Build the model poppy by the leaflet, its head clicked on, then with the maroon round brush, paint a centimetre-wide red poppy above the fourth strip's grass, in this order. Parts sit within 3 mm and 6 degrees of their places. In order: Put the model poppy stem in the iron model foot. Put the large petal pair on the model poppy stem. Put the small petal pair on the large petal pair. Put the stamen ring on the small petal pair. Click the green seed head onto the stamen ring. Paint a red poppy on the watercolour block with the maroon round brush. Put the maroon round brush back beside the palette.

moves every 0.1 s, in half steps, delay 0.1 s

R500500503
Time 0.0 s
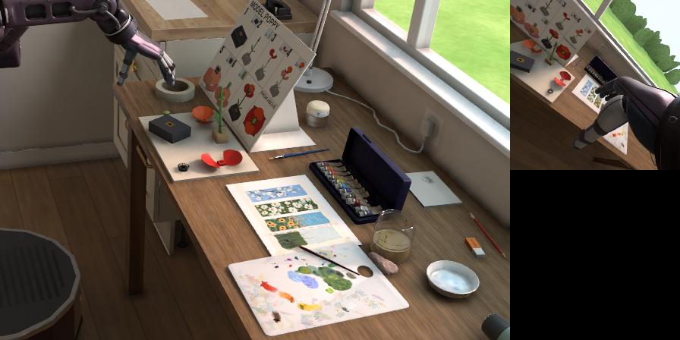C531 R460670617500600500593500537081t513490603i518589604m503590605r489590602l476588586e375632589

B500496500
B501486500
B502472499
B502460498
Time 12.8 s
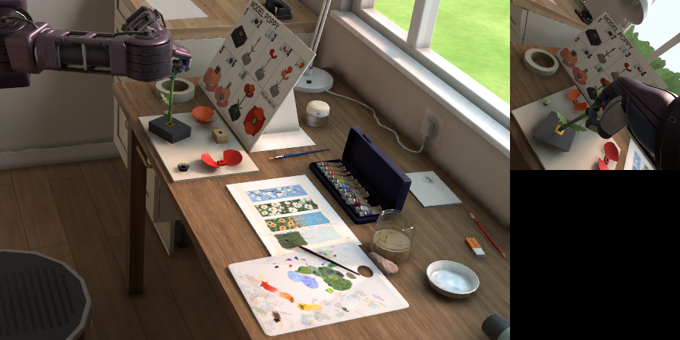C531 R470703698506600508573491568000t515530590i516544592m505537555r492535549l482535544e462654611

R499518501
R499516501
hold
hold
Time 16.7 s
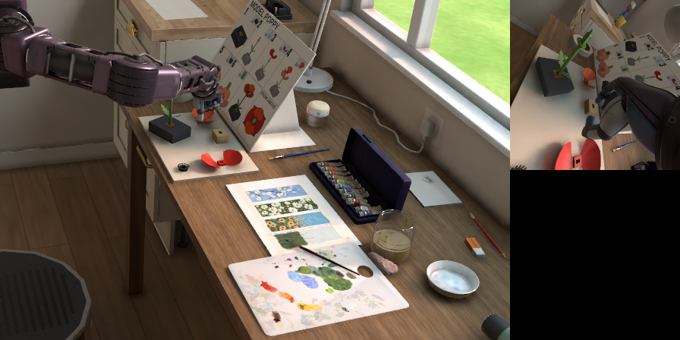C531 R490721678508600505512494599016t514519591i514559592m505537562r492534556l482533550e456661596

R539536460496456496500
R536536462496456496500
R536538462494456494500
R534540467494456494500
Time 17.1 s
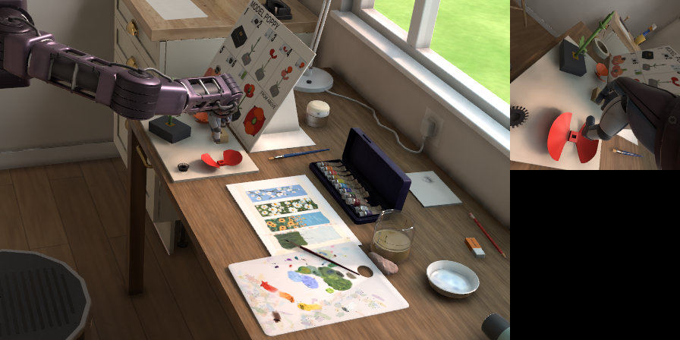C531 R499729669508600505479497598016t514519591i514559592m505537562r492534556l482533550e457669599

R529542472496460496500
R517534483497468497500
hold
hold
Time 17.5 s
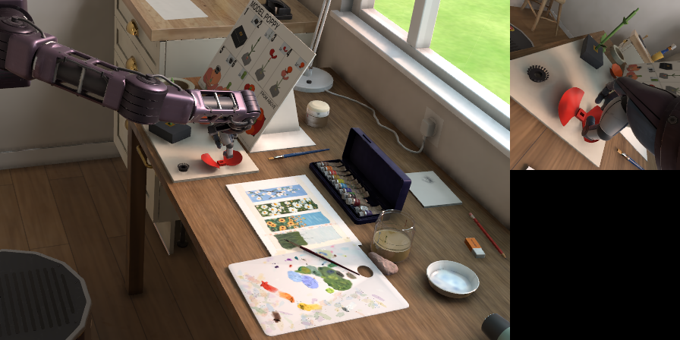C531 R504736665509599506457499590016t514519591i514559592m505537562r492534556l482533550e460675607

R499498499
hold
R499500501499500499500
hold
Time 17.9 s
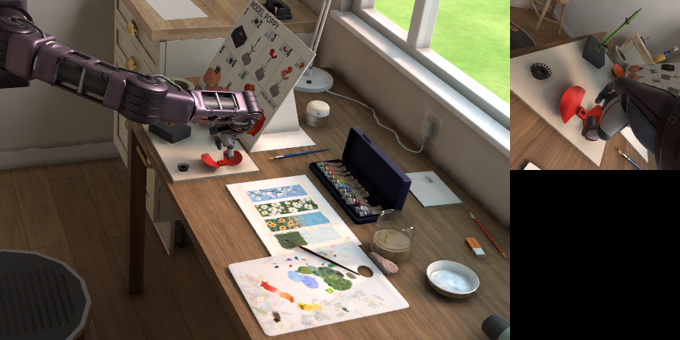C531 R504737664509599505455499589016t514519591i514559592m505537562r492534556l482533550e460676608

hold
R497514500
R497530500499500501500
R497540500
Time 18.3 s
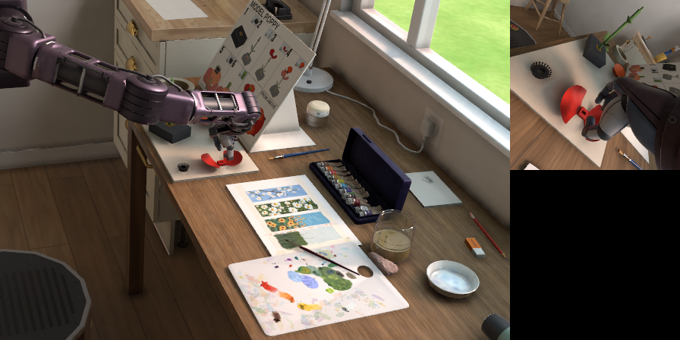C531 R504739664510599505455500589016t514519591i514559592m505537562r492534556l482533550e460676608

R499536501
R497522500
hold
R497500500
